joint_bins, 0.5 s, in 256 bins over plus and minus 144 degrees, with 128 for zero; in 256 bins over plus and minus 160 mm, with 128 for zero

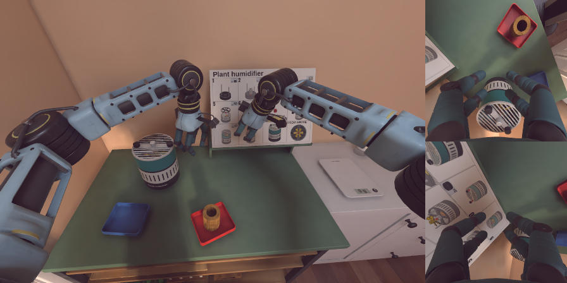R joints 102 6 -94 58 -85 66 58, 632 55 1086, 37 31 -88, -93 14 -34, 32, tips 19 -24 131, 19 24 131, -19 24 131, -19 -24 131. L joints 93 41 -78 88 -88 104 -148, 519 202 1071, 0 0 -100, -97 25 0, 32, tips 18 24 131, 19 -24 131, -19 -24 131, -19 24 131. Torso joints 712. Base. Head 16 39. Camera 137 25 1424, 75 22 -63, 28 -96 0

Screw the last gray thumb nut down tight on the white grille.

done
